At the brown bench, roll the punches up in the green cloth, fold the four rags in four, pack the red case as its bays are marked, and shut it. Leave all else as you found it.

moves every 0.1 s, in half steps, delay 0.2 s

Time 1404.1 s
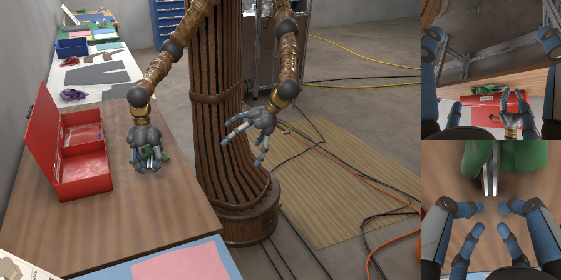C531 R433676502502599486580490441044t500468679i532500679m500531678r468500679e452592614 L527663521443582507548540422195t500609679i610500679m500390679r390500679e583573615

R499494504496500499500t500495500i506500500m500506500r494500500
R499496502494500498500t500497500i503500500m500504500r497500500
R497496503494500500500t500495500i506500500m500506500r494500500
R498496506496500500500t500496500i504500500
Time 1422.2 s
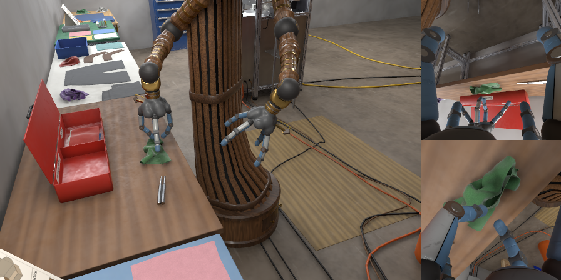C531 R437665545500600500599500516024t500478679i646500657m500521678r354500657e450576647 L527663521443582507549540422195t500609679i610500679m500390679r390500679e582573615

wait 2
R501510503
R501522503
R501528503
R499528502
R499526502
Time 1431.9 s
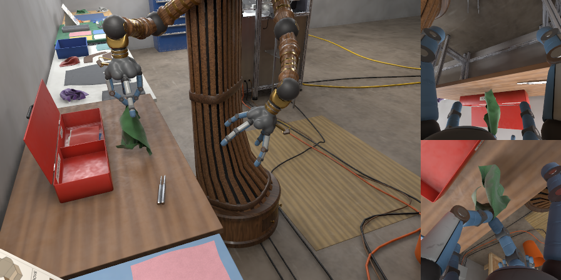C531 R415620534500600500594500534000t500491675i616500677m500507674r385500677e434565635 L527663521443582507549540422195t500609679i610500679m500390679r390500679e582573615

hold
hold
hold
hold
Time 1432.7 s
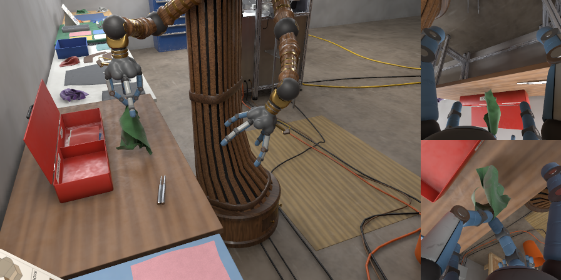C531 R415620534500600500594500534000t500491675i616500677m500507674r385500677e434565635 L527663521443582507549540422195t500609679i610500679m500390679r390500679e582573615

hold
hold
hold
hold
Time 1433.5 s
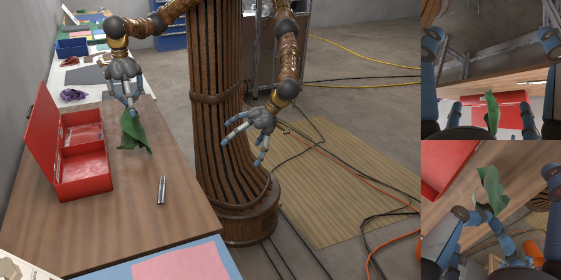C531 R415620534500600500594500534000t500491675i616500677m500507674r385500677e434565635 L527663521443582507549540422195t500609679i610500679m500390679r390500679e582573615

Re519532484
Re519532484
R481502495e496504483
R454508485e475480480
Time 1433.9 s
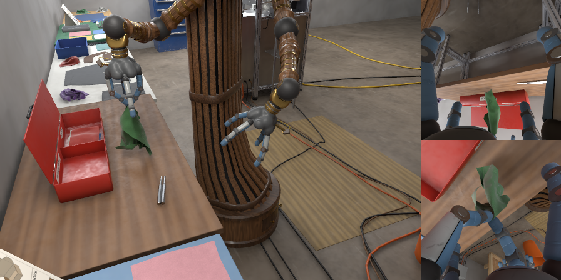C531 R415620534500600500594500534000t500491675i616500677m500507674r385500677e437571634 L527663521443582507549540422195t500609679i610500679m500390679r390500679e582573615

R437510481e470476472
R437510479e473484469
R467522490498500506500
R509540505496500511500
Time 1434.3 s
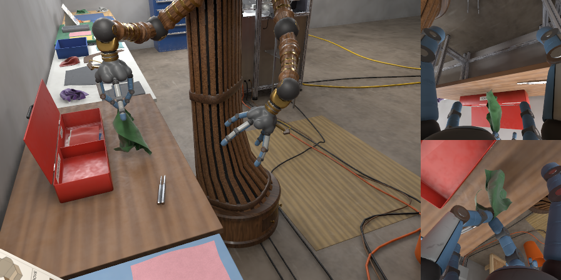C531 R405622530501600501594499534000t500491675i616500677m500507674r385500677e435569629 L526663521443582507549540422195t500609679i610500679m500390679r390500679e582573615

R537552514495500513500
R542554518495500513500
R541556517495500513500
R539556517495500513500e548536526
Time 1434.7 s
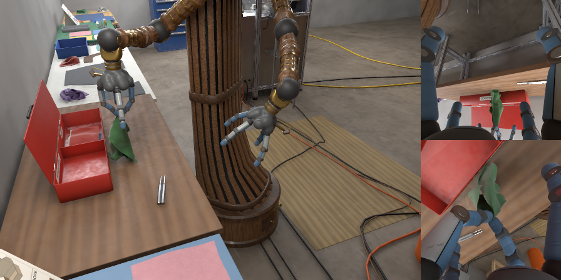C531 R406631531494600498594506534000t500491675i616500677m500507674r385500677e437572631 L526663521443582507549540422195t500609679i610500679m500390679r390500679e583574615

R543558516496500511500e552536528
R551558519496500511500
R554556522496500511500e531506537
R558552522496500511500e502480539
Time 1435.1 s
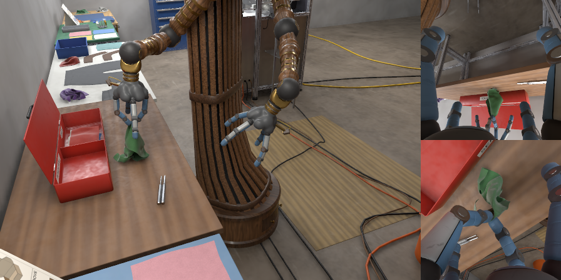C531 R415644534485599495593516534000t500491675i616500677m500507674r385500677e448580638 L526663521443582507548540422195t500609679i610500679m500390679r390500679e582573615

R556554523496500511500e484464532
R556556523496500509500e476462523
R556550523495498509500m500488492e473462515
R556542523494498511500e479472509
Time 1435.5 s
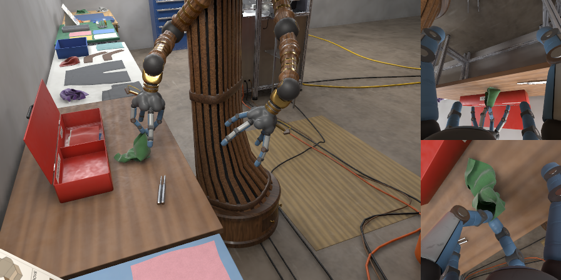C531 R426655538476597492591525533000t500491675i616500677m500507674r385500677e451577647 L527663521443582507548540422195t500609679i610500679m500390679r390500679e582573615

R556538523496500511500e484482503
R556536523496500509500e491490496
R556538523496500509500e494498493
R556538523496500511500e506512496
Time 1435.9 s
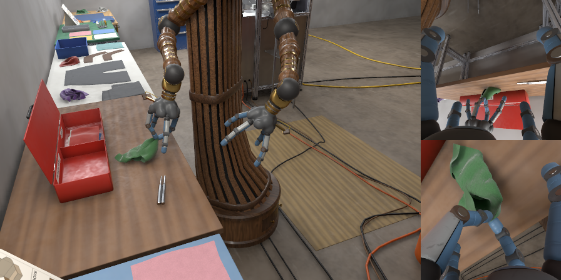C531 R439666542467594488588535532000t500491675i616500677m500507674r385500677e447571650 L527663521443582507549540422195t500609679i610500679m500390679r390500679e582573615

R559536524495500513500e511516493
R563530526494500515500e509516488
R565528526494500517500e511522487
R567526527494500517500e515528482
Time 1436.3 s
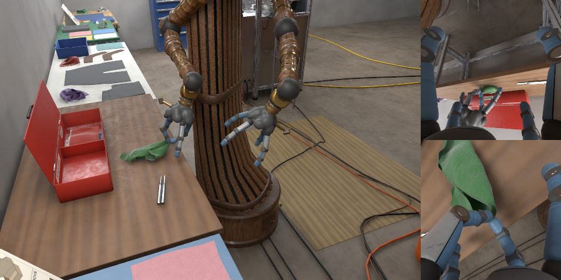C531 R451674547459590485584544531000t500491675i616500677m500507674r385500677e448572649 L527663521443582507548540422195t500609679i610500679m500390679r390500679e582573615

R549518518496500511500e507520481
hold
hold
hold
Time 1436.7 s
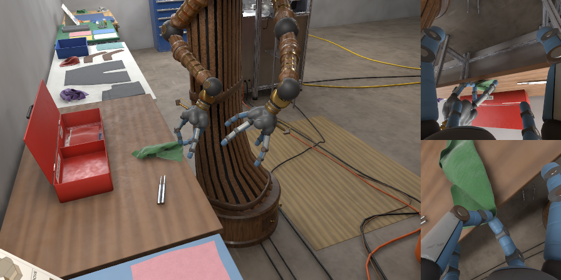C531 R463679551450584481579554529000t500491675i616500677m500507674r385500677e450576647 L527663521443582507548540422195t500609679i610500679m500390679r390500679e582573615

hold
hold
R501498503
hold
R499500502
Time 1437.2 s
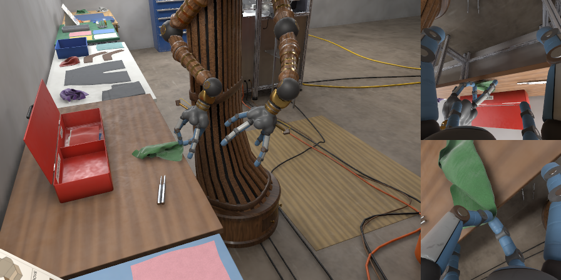C531 R463679551450585482579553529000t500491675i616500677m500507674r385500677e450577646 L527663521443582507549540422195t500609679i610500679m500390679r390500679e582573615

Rt500506497m500490494
Rt500503498m500493496
R499500502t500502498m500495497
R499502502t500500499i506500497m500498499r493500497
Rt500496502i517500491m500505502r483500491
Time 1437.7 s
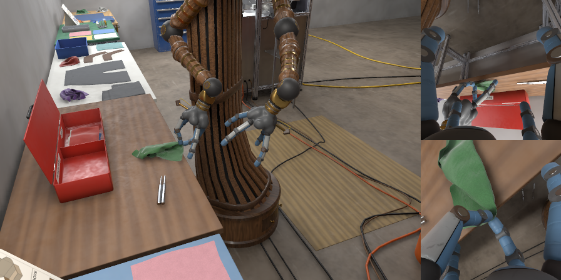C531 R463679551450585482580553529000t500490675i616500677m500508674r385500677e450577646 L527663521443582507549540422195t500609679i610500679m500390679r390500679e582573615

Rt500493503i523500487m500510504r477500486
Rt500492504i520500487m500511505r482500488
R499500504t500492502i514500489m500510503r487500490
R497500503i508500493r491500492
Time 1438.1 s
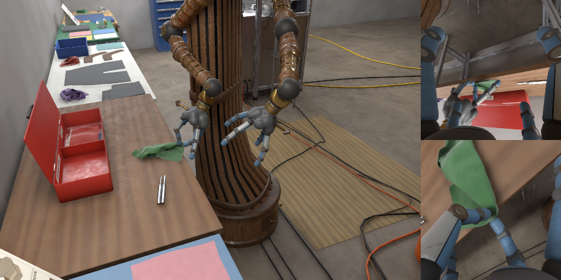C531 R463679551450585482580553529006t500486677i631500669m500512676r369500670e450577646 L527663521443582507549540422195t500609679i610500679m500390679r390500679e582573615

hold
Rm500502500
Rt500497500m500504500
R499500502
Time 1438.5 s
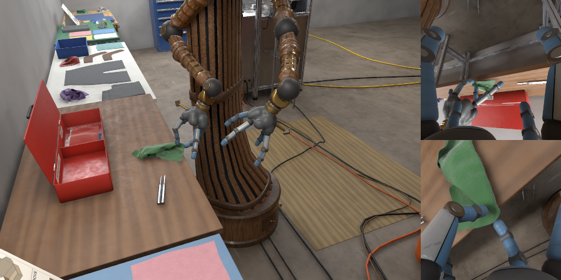C531 R462679551450585482580553529023t500478679i645500658m500521679r355500658e450577646 L527663521443582507549540422195t500609679i610500679m500390679r390500679e582573615

hold
R503496503t500498500m500502500
R522476510501500496500t500493500m500507500
R541452517503502493500t500498500m500502500
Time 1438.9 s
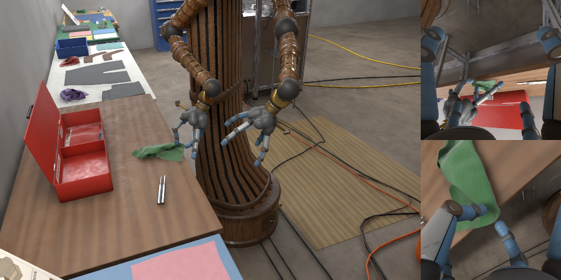C531 R462679551450585482580553529030t500475679i646500658m500525679r354500657e450577646 L527663521443582507549540422195t500609679i610500679m500390679r390500679e582573615

R529454509502512490500t500494500m500507500
R503468497500522489500t500498500m500503500e506510496
R491478490500528489500t500492500m500508500e506514489
R487478489500530487500t500498500m500502500e504514484
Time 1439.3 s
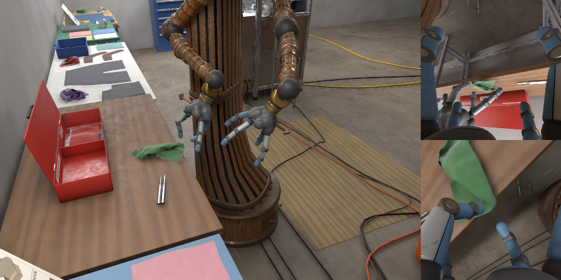C531 R468671553454588485584548525041t500470679i646500658m500530678r354500657e450576648 L527663521443582507548540422195t500609679i610500679m500390679r390500679e582573615

R487478489500532487500t500495500m500505500e511516489
R486478491500530489500t500498500e518520492
R488476491500530489500t500497500m500504500e513518488
R488476491500530489500t500498500e510518485
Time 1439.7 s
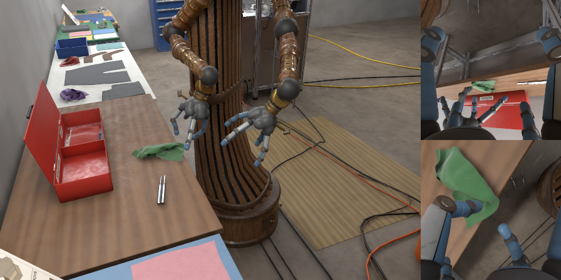C531 R465667550460592496591540504051t500464679i646500658m500535678r354500657e452578646 L527663521443582507549540422195t500609679i610500679m500390679r390500679e582573615

R486476491500530489500t500498500m500502500e504516482
R487478489500530487500t500498500m500502500e507516481
R486478491500530487500t500498500e503512480
R486480491500530489500t500498500m500502500e493506478
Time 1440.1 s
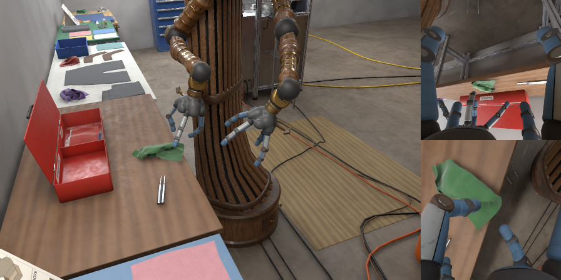C531 R463662548468595504593532483057t500462679i646500658m500538678r354500657e454582644 L527663521443582507549540422195t500609679i610500679m500390679r390500679e582573615

R481484489496530492500e499508487
R473490488492530493500t500498500m500502500e500504494
R468494488489532494500e491494496
R467494490491532495500t500498500m500502500e485490494
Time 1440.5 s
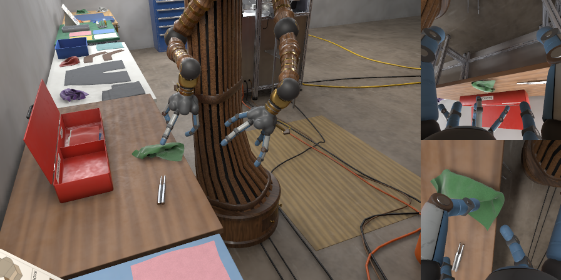C531 R460659545477597509589524461061t500460679i646500658m500540678r354500657e454584641 L527663521443582507549540422195t500609679i610500679m500390679r390500679e582573615

R470492489491530495500e499500497
R471494487489530494500t500498500m500502500e515512501
R470494489490530492500e508508501
R470494489490530492500t500498500m500502500e493496497
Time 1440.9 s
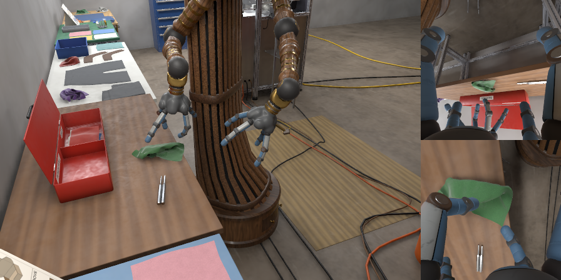C531 R453658542484598507578517439065t500458679i646500658m500542679r354500657e453583641 L527663521443582507549540422195t500609679i610500679m500390679r390500679e582573615

R470494489489532494500e497500497
R471494487491530495500e499500497
R481496493494518498500e495498496
R494498500498506499500
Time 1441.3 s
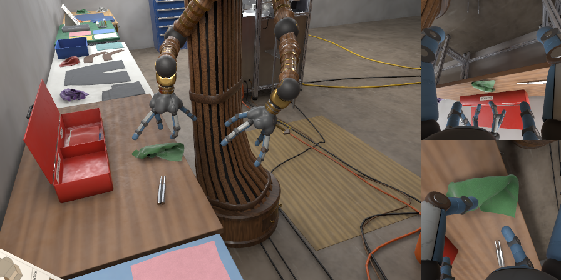C531 R447657539490599503561508422069t500455679i646500658m500544679r354500657e454583641 L527663521443582507549540422195t500609679i610500679m500390679r390500679e582573615

hold
hold
Rm500501500
Rt500492503i496500504m500508503r504500504
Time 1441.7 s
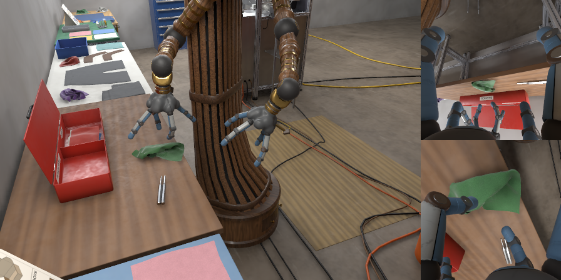C531 R445656538491600502557507418069t500455679i646500658m500544679r354500657e453583641 L527663521443582507549540422195t500609679i610500679m500390679r390500679e582573615

Rt500475505i485500511m500528505r515500511
Rt500455504i473500518m500549504r527500518
Rt500448498i470500517m500552498r530500517
Rt500462495i478500511m500539495r522500511
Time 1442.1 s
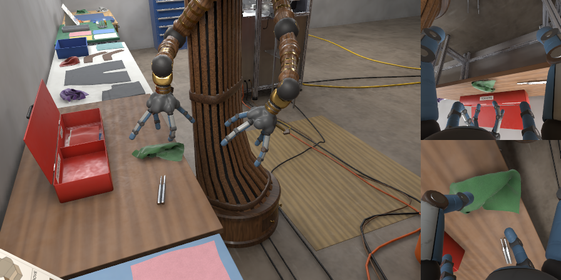C531 R445656538491600502557507418104t500438683i637500665m500562683r363500665e453583641 L527663521443582507549540422195t500609679i610500679m500390679r390500679e582573615

Rt500480495m500520495
hold
Rt500497499
Rt500499499
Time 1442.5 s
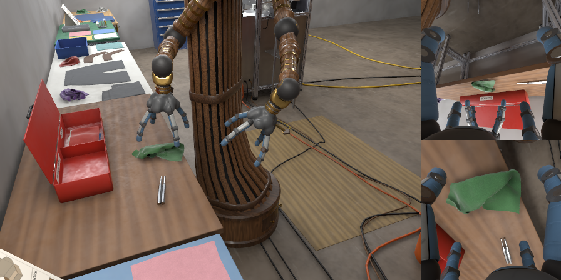C531 R445656538491600502557507418195t500391680i611500679m500609680r389500679e453583641 L527663521443582507549540422195t500609679i610500679m500390679r390500679e582573615

Rt500505500i497500500m500498500r503500500
R500500500t500511500i492500500m500492500r508500500
R500502500t500512500i489500500m500489500r512500500
R502502501500498500500t500509500i490500499m500490499r511500500
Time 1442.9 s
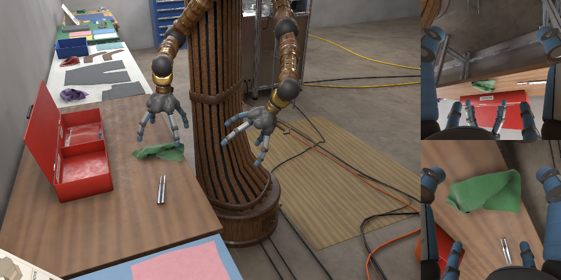C531 R445656538491600502557507418195t500393679i608500680m500608679r392500679e453583641 L527663521443582507549540422195t500609679i610500679m500390679r390500679e582573615

R502504501t500506500i490500499m500490499r511500500
R500504500500498500500t500505500i490500500m500489500r511500500
R500502500t500505500i488500500m500488500r511500500
R500502500500498500500t500506500i488500500m500488500r511500500
